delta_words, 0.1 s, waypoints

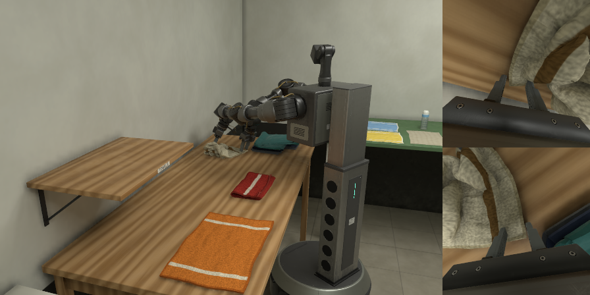R 130 741 2270, -25 94 23, 67 0 75, 40. L -59 741 2368, -41 91 6, -15 0 -99, 41. Base. Camera 765, -1 31 95, 100 2 0

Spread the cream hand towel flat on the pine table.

R down 5 tipaway 0 L down 6 away 1 tipaway 0 B500500500
